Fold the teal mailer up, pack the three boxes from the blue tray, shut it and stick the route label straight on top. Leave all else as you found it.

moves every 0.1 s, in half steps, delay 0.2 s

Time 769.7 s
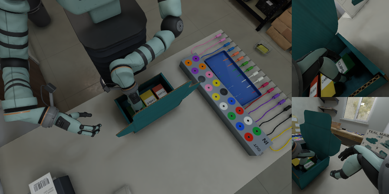C570 R457634277552580529567482428044t513511604i517567605m503567605e375632332 L491667297500600500443500582044t513492605i518436605m503435605e528626373

Lt501490499i499507499m500504499
Lt500497500i500502500m500501500
L501496503t500501500i500499500m500499500
L501494503t500501500i500498500m500498500
L501490503t500502500i500498500m500498500
L499472502t500502500i500498500m500497500
L499456502t500505500i500494500m500494500
L501468503t500503500i500493500m500494500
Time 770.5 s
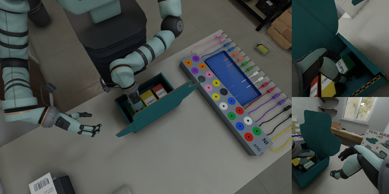C570 R457634277552580529567482428044t513511604i517567605m503567605e375632332 L491665297500600500443500582049t513495604i518434606m503433606e527626373

L501486503t499500500
Lt500497500
L501498503
R502496501t500498500i501503500m500502500 L501490503t500497500i500502500m500503500
R507496495508504497500 L501452503t500493500i500508500m500509500e500492491
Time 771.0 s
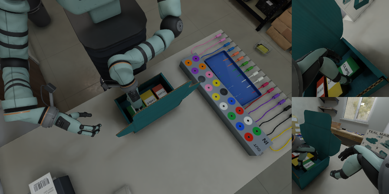C570 R457634277552580529567482428044t513511604i517567605m503567605e375632332 L491660297500600500443500582057t513496605i518427606m503427605e527626373

R514496487516510495500 L503410504498500499500t500488500i500511500m500512500e496488487
R517496484518510496500 L510394507493500496500t500488500i500511500m500512500e492492489
R517496484518510496500 L519394512488500492500t500489500i500505500m500506500e492494494
R518498482519510494500 L522394514486502488500t500497500i500506500m500505500e494494495
R522496480520510492500 L524394515484502487500t500497500e493492492
